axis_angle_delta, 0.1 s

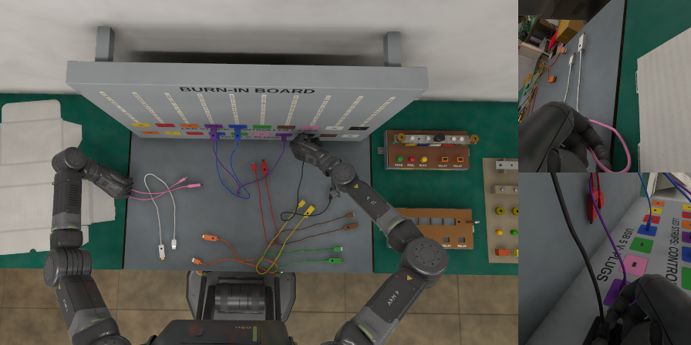R 581 -221 75, 82 -3 -58, -1 100 -7, 5, tips 21 32 106, 18 59 107, 6 45 62, -10 43 56, -22 42 51. L 426 365 4, 22 -27 -94, 77 64 0, 0, tips 16 -42 107, 19 -51 108, 7 -45 63, -10 -43 56, -22 -42 51. Base. Camera 308 -67 1275, 13 -1 -99, 1 -100 1

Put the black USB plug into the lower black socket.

right position: 0.7 -0.1 0.2; rotation: 0.08 0.99 -0.13 3.4; gripper: 0.0; thumb: -0.1 1.8 -1.0; index: 0.3 -1.7 -1.1; middle: 0.0 0.0 0.1; ring: 0.0 0.0 0.0; little: 0.0 0.0 0.0
left position: 0.0 0.0 0.0; thumb: 0.3 -1.4 -0.9; index: 0.4 1.3 -0.9; middle: 0.0 0.0 0.0; ring: 0.0 0.0 0.0; little: 0.1 0.1 0.1
base: 0.0 0.0 0.0
